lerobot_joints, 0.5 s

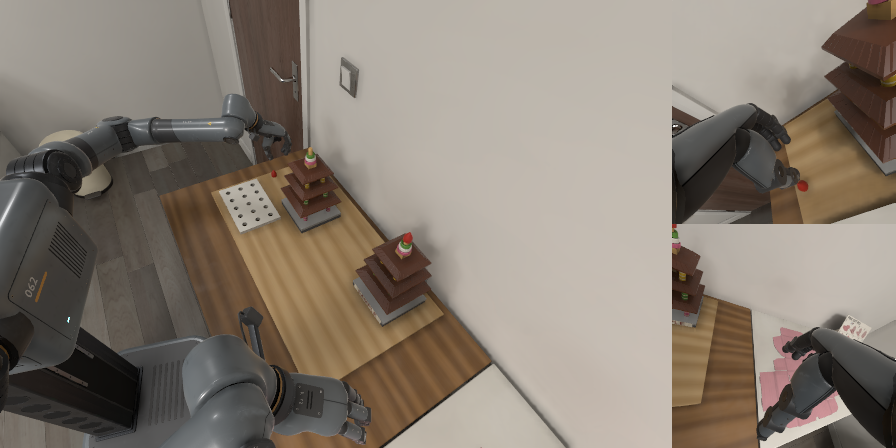R joints 63 96 -43 102 -100 76 -138, 561 -341 1095, 0 -1 -100, 96 -30 0, 96, tips 17 -13 122, 29 106 123, 6 107 125, -18 107 121. L joints 13 71 -8 106 46 -72 47, 589 473 941, 2 1 -100, -92 -39 -2, 37, tips 17 -20 124, 26 -73 124, 6 -74 125, -13 -40 67. Torso joints 604. Base. Camera 530 -440 1664, 19 61 -77, 97 -24 5
{"right_j1.pos": 62.6, "right_j2.pos": 96.4, "right_j3.pos": -43.2, "right_j4.pos": 101.9, "right_j5.pos": -99.7, "right_j6.pos": 76.1, "right_j7.pos": -137.5, "right_grip.pos": 100, "right_thumb_x.pos": 16.9, "right_thumb_y.pos": -12.7, "right_thumb_z.pos": 121.9, "right_index_x.pos": 29.1, "right_index_y.pos": 106.0, "right_index_z.pos": 123.5, "right_middle_x.pos": 5.6, "right_middle_y.pos": 107.0, "right_middle_z.pos": 124.6, "right_ring_x.pos": -18.0, "right_ring_y.pos": 106.8, "right_ring_z.pos": 121.1, "left_j1.pos": 12.7, "left_j2.pos": 70.6, "left_j3.pos": -8.0, "left_j4.pos": 105.8, "left_j5.pos": 45.9, "left_j6.pos": -72.2, "left_j7.pos": 46.8, "left_grip.pos": 38, "left_thumb_x.pos": 16.6, "left_thumb_y.pos": -20.1, "left_thumb_z.pos": 123.9, "left_index_x.pos": 25.9, "left_index_y.pos": -73.2, "left_index_z.pos": 124.4, "left_middle_x.pos": 5.6, "left_middle_y.pos": -73.5, "left_middle_z.pos": 124.8, "left_ring_x.pos": -13.1, "left_ring_y.pos": -40.3, "left_ring_z.pos": 66.8, "t1.pos": 603.9, "forward.pos": 0.0, "left.pos": 0.0, "turn_left.pos": 0.0}

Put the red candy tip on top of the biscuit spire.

{"right_j1.pos": 62.6, "right_j2.pos": 96.4, "right_j3.pos": -43.2, "right_j4.pos": 101.9, "right_j5.pos": -99.7, "right_j6.pos": 76.0, "right_j7.pos": -137.5, "right_grip.pos": 100, "right_thumb_x.pos": 16.8, "right_thumb_y.pos": -12.7, "right_thumb_z.pos": 121.9, "right_index_x.pos": 29.1, "right_index_y.pos": 105.9, "right_index_z.pos": 123.5, "right_middle_x.pos": 5.6, "right_middle_y.pos": 107.0, "right_middle_z.pos": 124.6, "right_ring_x.pos": -18.0, "right_ring_y.pos": 106.8, "right_ring_z.pos": 121.1, "left_j1.pos": 4.3, "left_j2.pos": 67.4, "left_j3.pos": -7.7, "left_j4.pos": 102.0, "left_j5.pos": 40.5, "left_j6.pos": -63.4, "left_j7.pos": 46.7, "left_grip.pos": 38, "left_thumb_x.pos": 16.5, "left_thumb_y.pos": -20.2, "left_thumb_z.pos": 123.9, "left_index_x.pos": 26.1, "left_index_y.pos": -72.7, "left_index_z.pos": 124.4, "left_middle_x.pos": 5.6, "left_middle_y.pos": -73.6, "left_middle_z.pos": 124.7, "left_ring_x.pos": -13.2, "left_ring_y.pos": -40.3, "left_ring_z.pos": 66.9, "t1.pos": 604.0, "forward.pos": 0.0, "left.pos": 0.0, "turn_left.pos": 0.0}
